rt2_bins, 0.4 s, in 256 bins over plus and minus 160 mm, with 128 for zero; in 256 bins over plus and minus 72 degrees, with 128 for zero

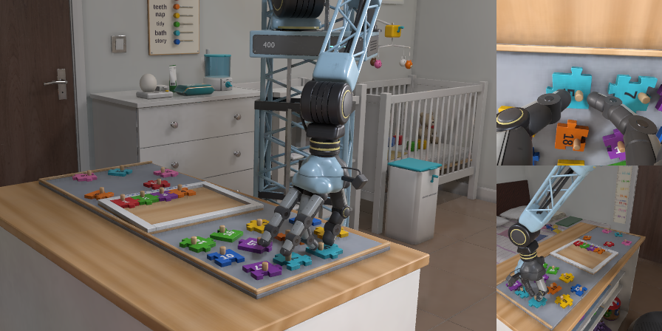R 800 238 44, 0 0 -100, 84 -54 0, 21, tips 0 -23 176, 30 125 157, 0 21 178, -30 125 157. Base. Camera 1973 451 480, -93 -29 -24, -30 95 1

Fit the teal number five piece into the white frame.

0 128 128 126 128 128 128 238 128 131 128 128 128 128 128 128 127 128 128 128 128 128 128
